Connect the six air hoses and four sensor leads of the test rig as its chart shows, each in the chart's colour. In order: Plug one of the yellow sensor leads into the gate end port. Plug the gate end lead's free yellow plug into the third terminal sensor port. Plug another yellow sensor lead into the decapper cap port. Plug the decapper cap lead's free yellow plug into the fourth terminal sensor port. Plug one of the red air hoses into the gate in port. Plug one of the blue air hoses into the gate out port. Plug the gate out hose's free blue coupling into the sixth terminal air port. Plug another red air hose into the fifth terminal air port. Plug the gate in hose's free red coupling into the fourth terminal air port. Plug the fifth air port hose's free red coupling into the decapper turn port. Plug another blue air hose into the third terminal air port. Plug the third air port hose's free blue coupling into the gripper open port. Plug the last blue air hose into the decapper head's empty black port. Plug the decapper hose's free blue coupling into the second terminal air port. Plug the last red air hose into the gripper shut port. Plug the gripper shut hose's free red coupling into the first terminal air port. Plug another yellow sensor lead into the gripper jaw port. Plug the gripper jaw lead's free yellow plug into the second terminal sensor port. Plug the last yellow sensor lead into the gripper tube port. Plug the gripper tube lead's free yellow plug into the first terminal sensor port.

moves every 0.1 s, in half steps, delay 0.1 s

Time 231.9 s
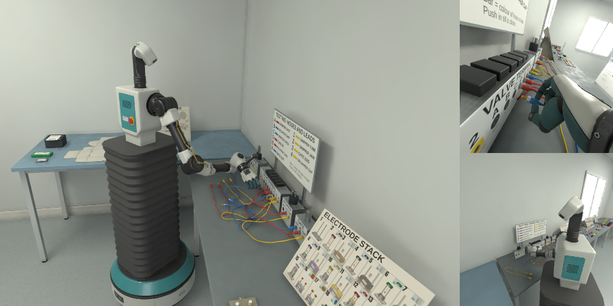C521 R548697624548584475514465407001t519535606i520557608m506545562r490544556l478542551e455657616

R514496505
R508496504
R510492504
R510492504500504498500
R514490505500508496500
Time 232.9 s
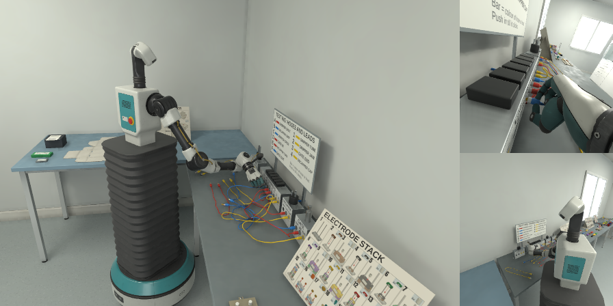C521 R554696625548583471504465406001t516535605i519557607m506545562r490544556l478542551e460655625

R520494511i504480486l501500500
R516496507t505521487
hold
hold
R512494506
hold
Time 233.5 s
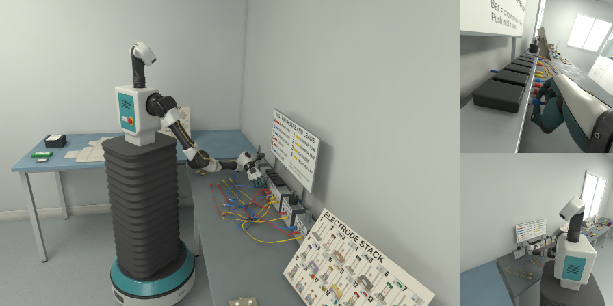C521 R555696625548582471502465406000t515536605i519557607m506545562r490544556l478542551e461655627

R512494506500500500500
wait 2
R514494505
hold
R510494504500492502500
R502496500498486504500
R496496498498482506500
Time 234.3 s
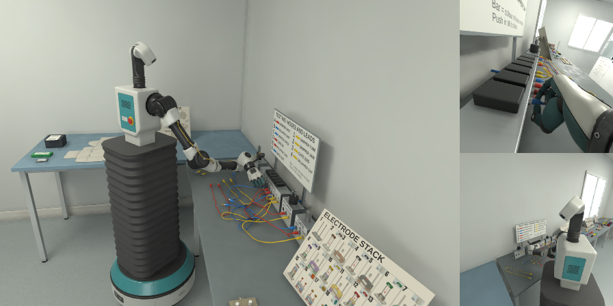C521 R555696625549583472507465407000t515536605i519557607m506545562r490544556l478542551e460655625

R490498496498486506500t504516490i503484490
R494498498500490504500t500506497i501494497
R498496502t499499500i500501500
R500496502t498497500i499503500
Rt498495499i499505500
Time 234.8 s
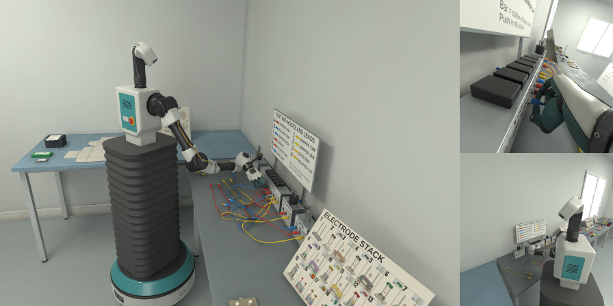C521 R554696625548584475514465408004t515533606i518559607m506545562r490544556l478542551e458656620

Rt500494500i499506500m500499505r500498503l500498503
Rt502496500i499506500m500499506r500499503l500499504
R498492502t503500501i499505501m500500506r500499505l501498506
R496486504i500501500m500500506r500499503l500499502
R492478508m500500506r500497504l501498503
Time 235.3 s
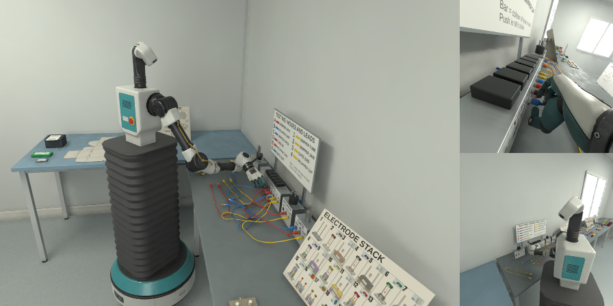C521 R554695625548584476514465407010t517529606i517566608m506544569r490542561l478540556e458656620

R488472510t501498500i500501500r500498504l501499503
R480468511500498500500t500498500i500501500r500499505
R470470511502492500500m500500501r500500502l500500502
R459472519504480502500r500500502l500500501
R449472532508466504500
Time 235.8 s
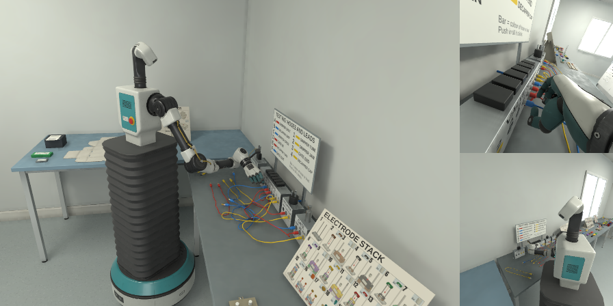C521 R548689629550585481522467408012t517528606i518566608m506544574r490540566l479539559e455656614

R442476554510450504500
R441484574512440506500
R441492588514434507500
R445496594514432509500
R445500596512432512500
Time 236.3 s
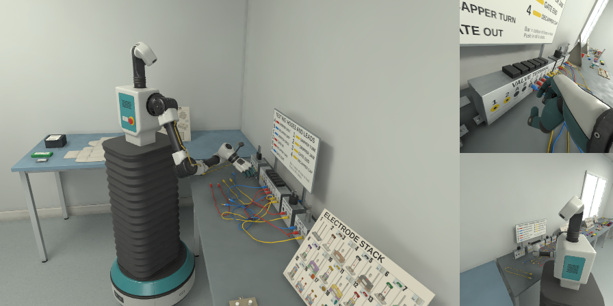C521 R536686646547588512562477425012t517528606i518566608m506544574r490540566l479539559e444655600

R445502598510432514500
R445506598509432516500
R447508598509432516500
R449516596507432516500
R453520592506436514500
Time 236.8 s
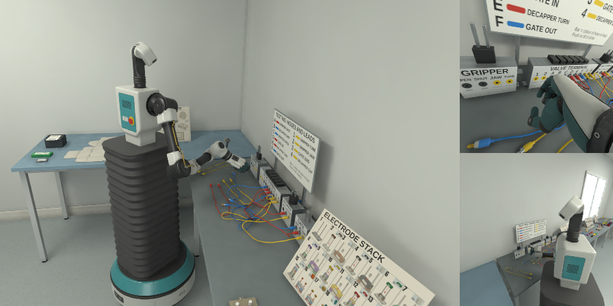C521 R522689670522590538595490469012t517528606i518566608m506544574r490540566l479539559e437656597

R461528579504442514500
R468532567502450512500
R478536551500462510500
R487534536500476506500
R493524524500486504500
